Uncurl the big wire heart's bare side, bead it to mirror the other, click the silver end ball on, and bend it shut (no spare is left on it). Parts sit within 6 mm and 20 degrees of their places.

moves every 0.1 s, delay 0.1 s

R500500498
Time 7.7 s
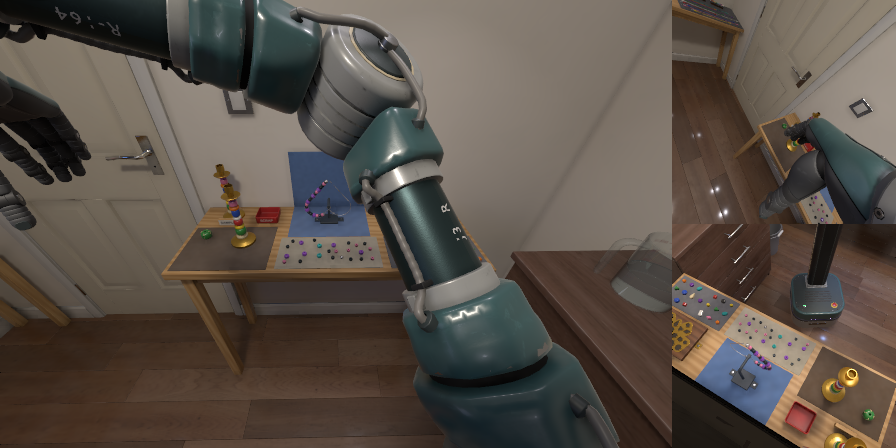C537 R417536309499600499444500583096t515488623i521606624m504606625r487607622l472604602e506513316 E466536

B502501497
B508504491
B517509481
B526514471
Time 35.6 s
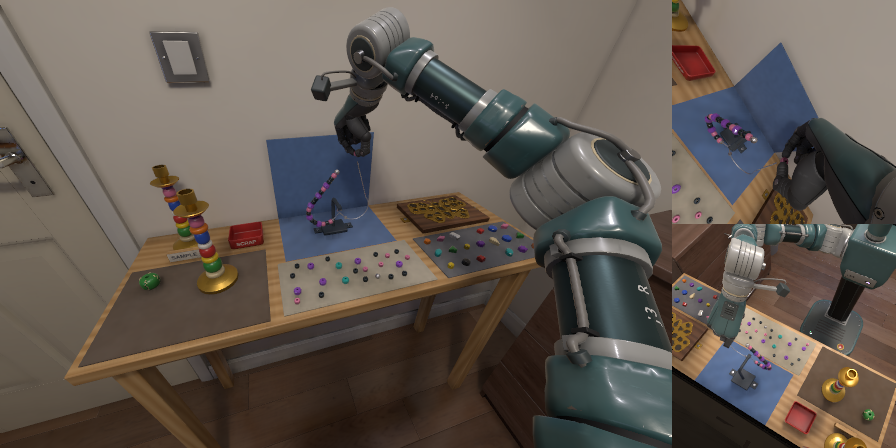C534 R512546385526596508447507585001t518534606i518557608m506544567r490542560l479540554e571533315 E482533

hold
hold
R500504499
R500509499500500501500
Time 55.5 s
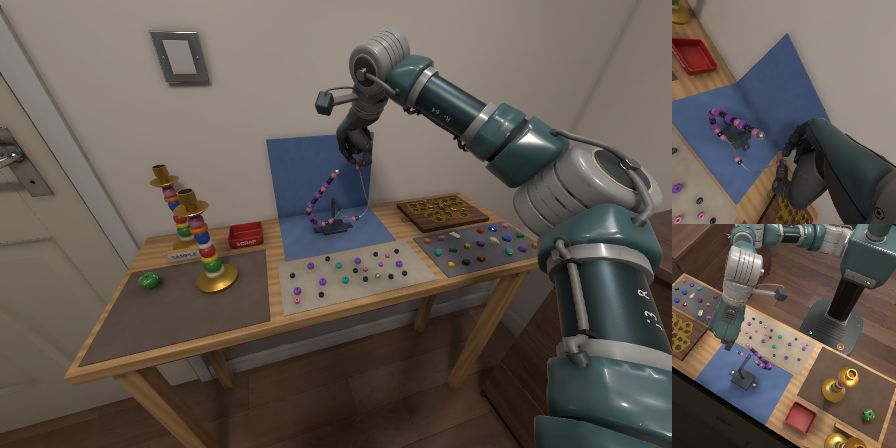C534 R513551385526596507447508585005t518531607i519559608m506543568r490541560l478541554e573536315 E482533

R495482495t500495501m500500504r500500503l501498503
R497486484t500497500m500500505r500500503
R500495471500499501500i499502500l501499503
R499503459499497503500i499500500m500500502r500500502l500500502
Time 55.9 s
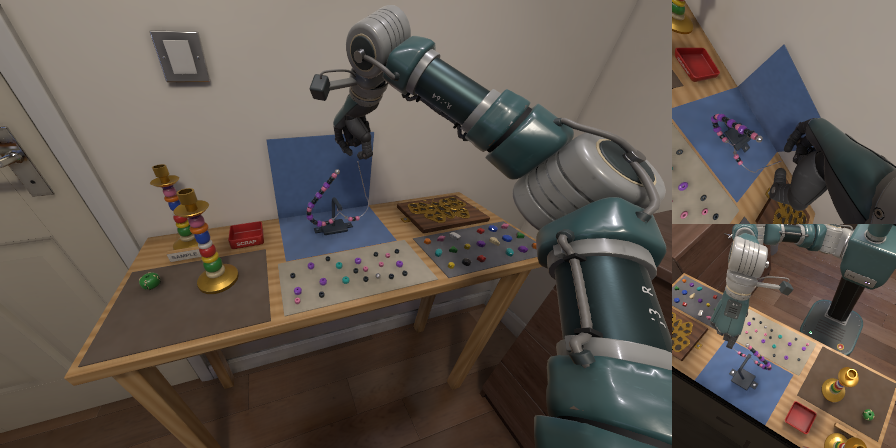C534 R512546381526596508447508585015t518526607i518568608m506543573r490541563l479539557e572533315 E482533

R496510453498495505500r500500502e528508488
R488522459497494505500m500500501l500500501
R480533469497493505500r500500502
R474541481497493505500r500499501
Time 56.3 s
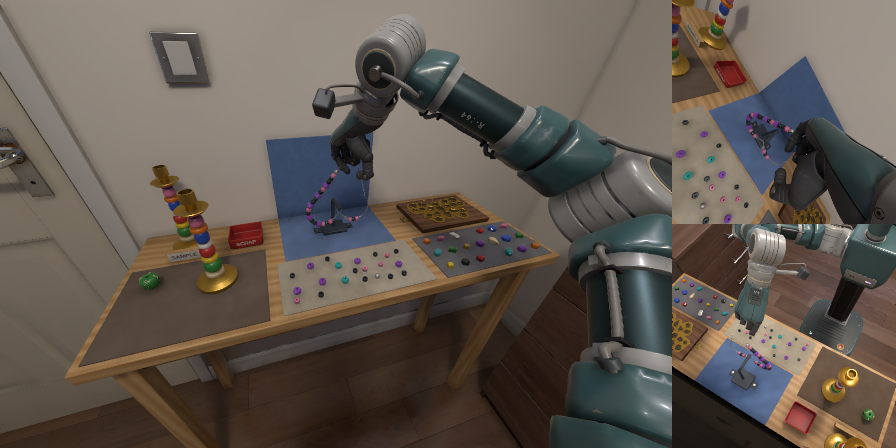C534 R509552365519598507441506580015t518526607i517568608m506543574r490541565l479539559e582536311 E482533

R473543488497494506500r500499501
R473544491497494506500
R473544491497494506500
R472544491497494506500
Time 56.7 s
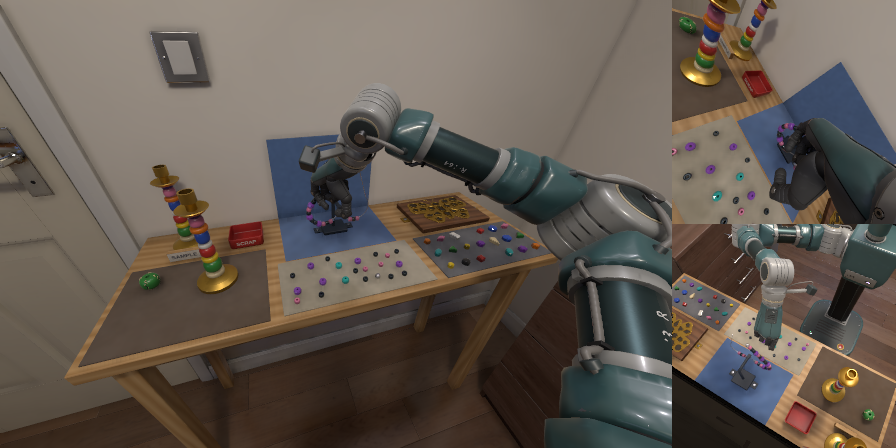C534 R497571360511599505433504574015t518526607i517568608m506543574r490540566l479539559e583545312 E482533

R474544491497494506500
R480542493498493506500e501517502
R487538495498494505500e504517500
R494530497499496504500
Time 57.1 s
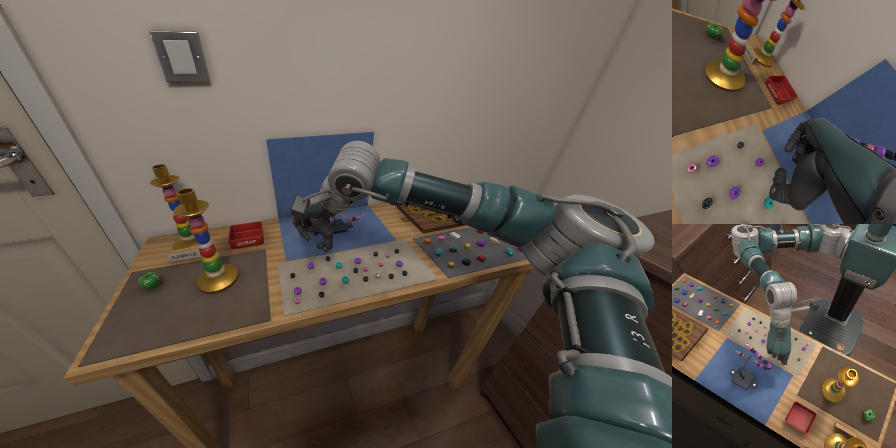C534 R488589357503600501426501568015t518526607i517568608m506543574r490540566l479539559e582552315 E482533

R498522498
R499511499500499501500
R499503499
hold
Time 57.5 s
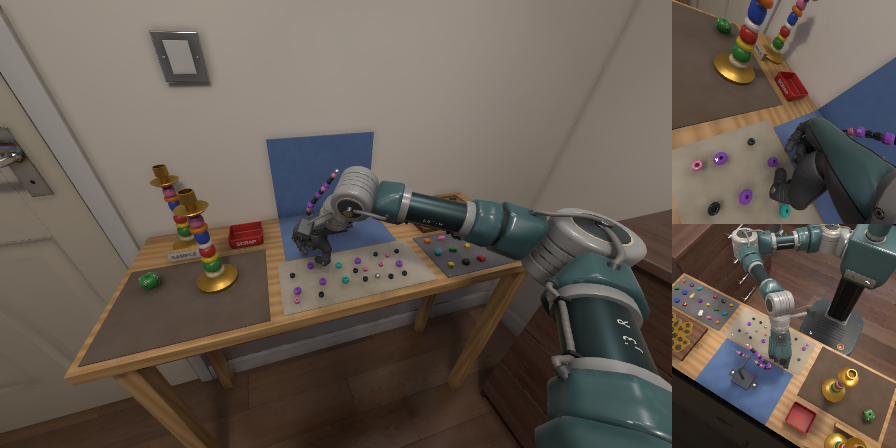C534 R486597356500600500424500566015t518526607i517568608m506543574r490540566l479539559e583557314 E482533

hold
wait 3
R498507496
R497513494
R498515495
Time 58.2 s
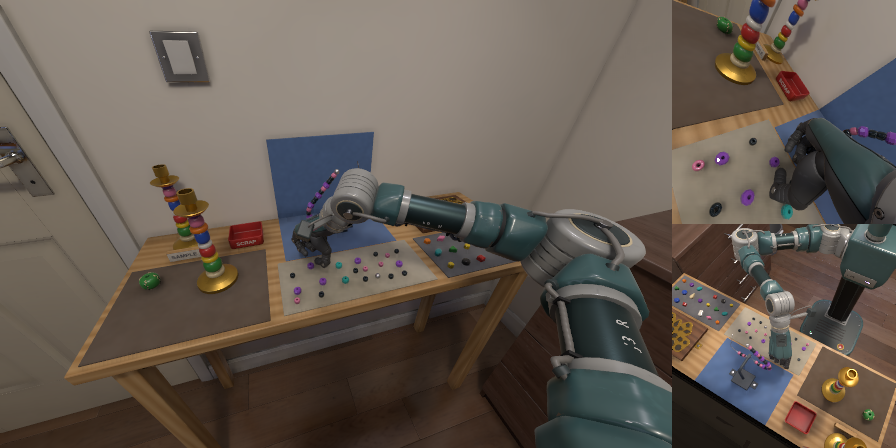C534 R486599356500600500424500565015t518526607i517568608m506543574r490540566l479539559e583558314 E482533

R499511498
R499507499
R499504499
hold
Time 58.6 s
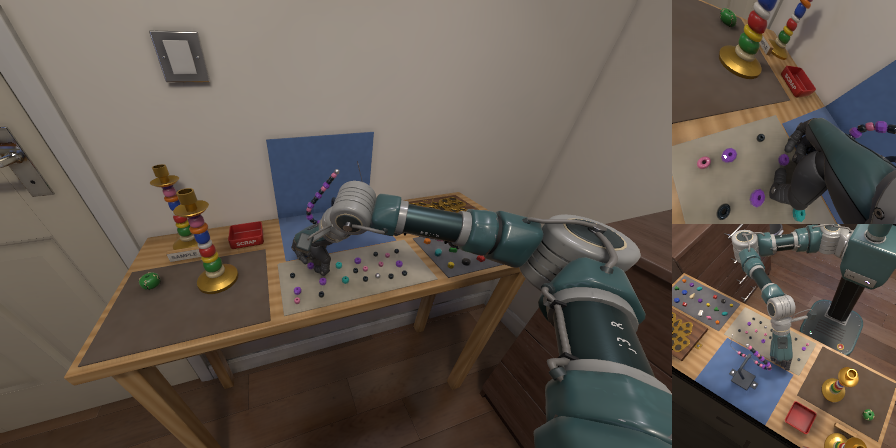C534 R486603355500600500424500566015t518526607i517568608m506543574r490540566l479539559e584560314 E482533

hold
Rt500503500i500497500
Rt500505500i501495500
R500500499
Ri501495500
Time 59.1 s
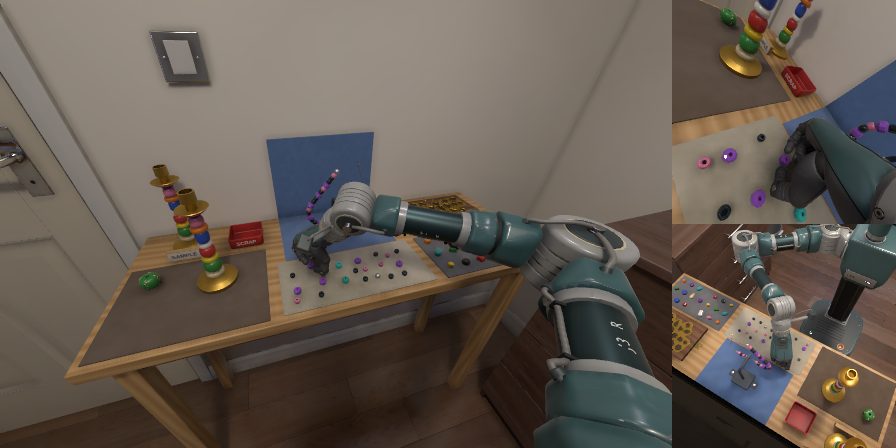C534 R486603355500600500424500566010t518529607i518564608m506543574r490540566l479539559e583560314 E482533

Rt500502499i500495500
Ri500495500
Rt500498500i500499500
Rt500501499i500498499m500500499r500500499l500500499
